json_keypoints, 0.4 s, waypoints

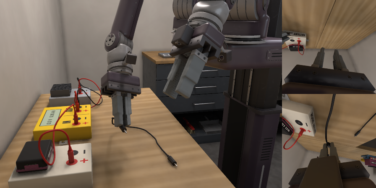R 398 244 967, 6 62 -78, -92 -27 -29, 11. L 312 391 1087, 50 40 -76, -26 91 31, 31. Base. Camera 467 794 1215, -20 -93 -30, -98 21 0
{"right": {"points": [390.4, 169.8, 1060.6, 411.7, 248.6, 971.3, 383.4, 240.2, 962.5]}, "left": {"points": [251.0, 342.5, 1178.7, 305.0, 414.2, 1095.1, 318.2, 367.8, 1079.2]}, "base": [0.0, 0.0, 0.000]}

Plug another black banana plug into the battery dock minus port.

{"right": {"points": [404.2, 180.4, 1079.0, 441.2, 251.6, 989.2, 429.2, 240.1, 977.4]}, "left": {"points": [251.3, 342.5, 1178.6, 305.3, 414.2, 1095.0, 318.5, 367.8, 1079.2]}, "base": [-0.1, 0.1, 0.000]}
